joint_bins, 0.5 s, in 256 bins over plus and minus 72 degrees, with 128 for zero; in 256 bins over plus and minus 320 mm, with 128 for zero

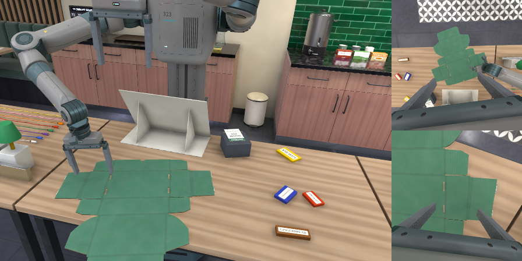R joints 70 49 -105 101 75 -60 52, 522 -284 54, -5 9 -99, 7 -99 -10, 128. L joints 103 2 -79 78 -80 103 -101, 588 -93 512, 0 0 -100, 0 -100 0, 128. Torso joints 894. Base. Camera 1335 181 724, -87 -7 -48, -11 99 4

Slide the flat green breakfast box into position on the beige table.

138 122 115 128 125 130 130 255 128 128 128 128 128 128 128 255 128 128 128 128
